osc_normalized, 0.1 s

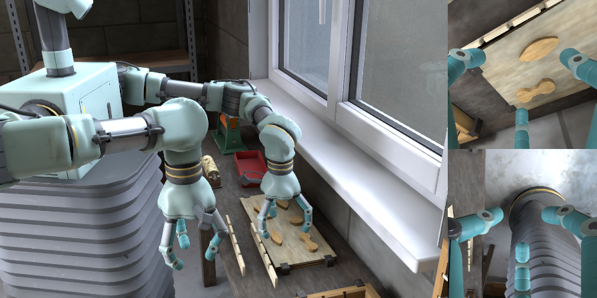R 404 -318 1001, 0 0 -100, -100 -7 0, 49, tips 0 -33 147, 28 16 147, -28 16 147. L 541 -2 862, 1 0 -100, -40 92 -1, 95, tips 0 53 146, 45 -26 147, -52 -31 146. Base. Camera 596 -927 1472, -18 90 -40, 98 18 -4

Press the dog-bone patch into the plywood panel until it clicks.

[0.000, 0.000, 0.000, 0.000, 0.000, 0.000, 0.31, 0.000, 0.000, 0.000, 0.000, 0.000, 0.000, 0.000, 0.000, 0.000, -0.064, -0.025, 0.055, 0.000, 0.000, 0.000, -0.27, 0.000, 0.000, 0.000, 0.000, 0.000, 0.000, 0.000, 0.000, 0.000, 0.000, 0.000, 0.000]
